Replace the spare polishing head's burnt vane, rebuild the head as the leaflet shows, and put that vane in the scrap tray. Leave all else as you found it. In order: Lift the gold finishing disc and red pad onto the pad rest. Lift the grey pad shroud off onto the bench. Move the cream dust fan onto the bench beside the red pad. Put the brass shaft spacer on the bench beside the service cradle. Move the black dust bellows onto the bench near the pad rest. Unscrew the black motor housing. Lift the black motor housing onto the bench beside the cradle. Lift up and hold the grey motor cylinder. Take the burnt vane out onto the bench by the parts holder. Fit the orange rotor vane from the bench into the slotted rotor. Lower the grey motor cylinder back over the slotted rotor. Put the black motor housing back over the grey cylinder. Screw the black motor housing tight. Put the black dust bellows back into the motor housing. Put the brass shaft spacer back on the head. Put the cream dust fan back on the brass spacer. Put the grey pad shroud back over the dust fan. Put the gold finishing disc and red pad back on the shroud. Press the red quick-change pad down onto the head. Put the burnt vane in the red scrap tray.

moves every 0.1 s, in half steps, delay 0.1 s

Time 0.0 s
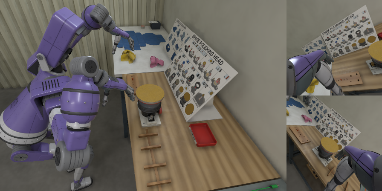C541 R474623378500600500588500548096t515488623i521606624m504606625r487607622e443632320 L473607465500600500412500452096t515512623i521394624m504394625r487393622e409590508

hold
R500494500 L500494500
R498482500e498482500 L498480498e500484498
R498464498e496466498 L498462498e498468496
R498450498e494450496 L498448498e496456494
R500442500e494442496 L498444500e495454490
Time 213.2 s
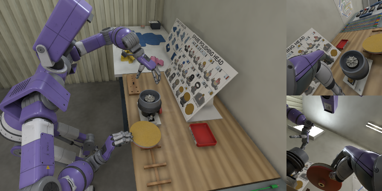C541 R487663359593500537500400500015t515529624i520559625m503559625r488555621e428637289 L508635435500600500406500535096t515512623i521395624m504394625r487394622e447603506

R502428512502490496500 L495496542481520494500t500488501i500513500m500512500r500511500
R505414523502486496500 L496494550477524491500t500488500i500511500m500512500r500511500
R509410537503484494500t500516496r500499500 L497492554475526491500t500488500i500511500m500512500r500511500
R511422554502486496500t502508498i500501501m500500501 L497492554473528489500t500489500i500512500m500512500r500512500
R515438570500486496500t501494503i501509504m500507504r500505501 L498494548473528489500t500488500i500511500m500512500r500512500
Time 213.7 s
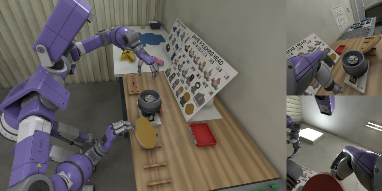C541 R488645364589497545498400498000t514540622i520550622m504553622r488554621e425628286 L507633444504598483414512550066t515494625i521413626m504413625r488411622e436611518

R518452583500486496500i501508503 L497498542473526489500t500489500i500506500m500510500r500511500
R519470589503484494500r500505500e553548531 L496500530475526491500i500505500m500505500r500505500
R518486583502486496500i500502500m500501500 L498502518479524491500t500498500i500504500m500503500r500504500
R512496552 L499502508487516494500t500501500i500501500
L500502502496506498500t500495499i500504499m500503499
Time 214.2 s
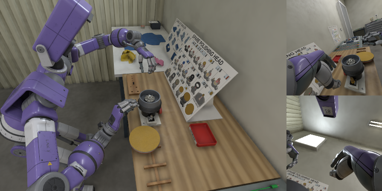C541 R492634383583493555494400496009t515535625i521559626m504559626r488559622e435636291 L506632452507592462428531563041t515481625i521424626m504425625r488424622e427620523

Lt500498500i500501500m500501500
Lt500496500i500503500m500501500
Lt500501500i500499500m499499500
R498502498t500498500i500502500m500502500r500502500 Li500499500
R488512482500504502500t500492500i500508500m500508500r500508500
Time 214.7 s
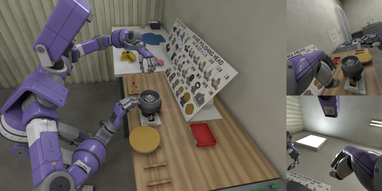C541 R493633387582493557494400496010t515535625i521559625m504559625r488560621e436637292 L506632453507591459432534565035t515478624i521428625m504427625r488426622e427621523

R476526465500508502500
R462540447498512504500
R454548436497516506500
R450552429497516506500
R452558428498516504500
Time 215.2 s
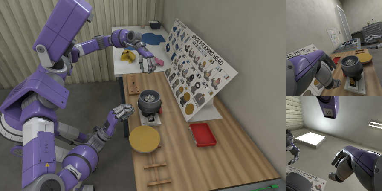C541 R487640379586496551496400498025t515527625i521567625m504567625r488568621e430634289 L506632453507591459432534565037t515479624i521427625m504427625r488426622e427621523

R462568433498516504500
R473580440498514504500
R488592454500510502500
R500596466500508500500
R511586479
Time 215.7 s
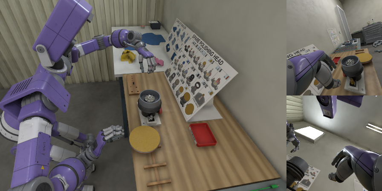C541 R477657361592500540500400500025t515527625i521567625m504567625r488568621e425634287 L506632453507591459432534565037t515479624i521427625m504427625r488426622e427621523

R518568488500504502500
R524546499e518532518
R527524507
R521510507
hold
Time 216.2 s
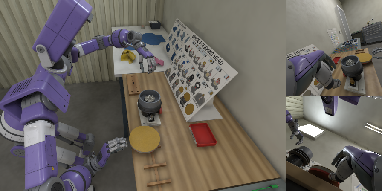C541 R482675358593500537500400500025t515527625i521567625m504567625r488568621e428645292 L506632453507591459432534565037t515479624i521427625m504427625r488426622e427621523

hold
hold
hold
R510498503
R519498506
R521498509
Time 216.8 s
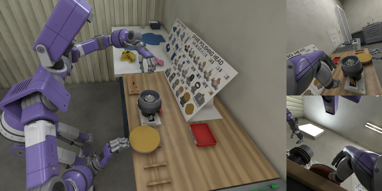C541 R483675358593501537501400500025t515527625i521567625m504567625r488568621e429645292 L506632453507591459432534565037t515479624i521427625m504427625r488426622e427621523

R517500508
R513498506
R513498506
Rt500499500
hold
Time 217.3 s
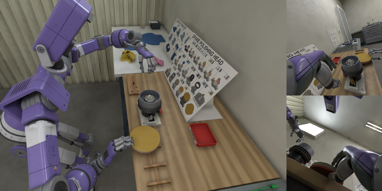C541 R488675360593500537500400500025t515527625i521567625m504567625r488568621e430646293 L506632453507591459432534565037t515479624i521427625m504427625r488426622e427621523

Rt500498500
Rt501500500i500495500m500495500r500496500
R502502500t500499500
Ri500495500m500495500r500496500
Rt499500500i500499500m500501500r500495500
R500502500t501510497i500495498m500498499r500494500
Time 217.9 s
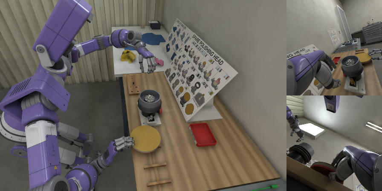C541 R488675360593501537501400500019t515529624i521562625m504562625r488564621e430646293 L506632453507591459432534565037t515479624i521427625m504427625r488426622e427621523

Rt502525491i499487495m500494497
Rt505537482i499479491m500489495r501494498
Rt505539480i499478490m500490495r501492497
Rt505539481i499477490m501489496
R500500500t504537481i496478490m501490496r500493497
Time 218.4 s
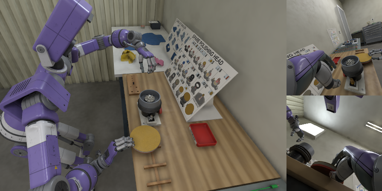C541 R488675360593500537500400500014t516532623i524560625m504561624r488561622e430646293 L506632453507591459432534565037t515479624i521427625m504427625r488426622e427621523

Rt503536483i495480491
Rt503531486i503481493m500492497r501495498
Rt502529488i504483494m500493497
Rt502526489r501496499
Rt501524491i502485495m501494498r500496499
